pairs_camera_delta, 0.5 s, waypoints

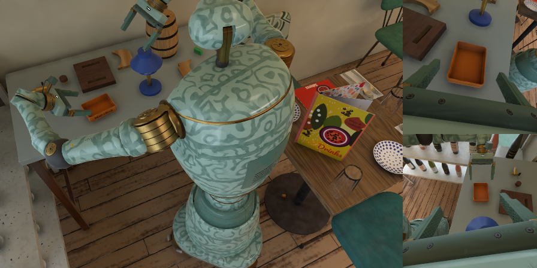R -233 -343 1123, -60 75 27, -70 -66 27, 110. L -473 -122 1258, 63 -4 78, 60 66 -45, 110. Base. Camera 1850, 2 -59 -81

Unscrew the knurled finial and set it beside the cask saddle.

R: position x=-23 y=+12 z=-1 rotation rx=-14.5 ry=-0.8 rz=+15.6 | L: position x=-7 y=+6 z=+2 rotation rx=-1.3 ry=-0.2 rz=+1.3 | base forward=+0 left=+0 turn_left=+0.0
